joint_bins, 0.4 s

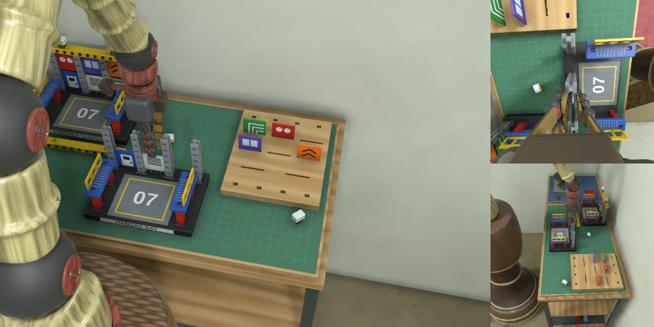R joints 0 13 38 100 -1 28 94, 542 1 126, 1 -1 -100, -100 4 -1, 15. Torso joints 292. Base. Camera -283 -338 1094, 64 10 -76, 16 -99 1

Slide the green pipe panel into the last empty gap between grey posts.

128 115 120 132 128 146 128 29 128 128 128 128
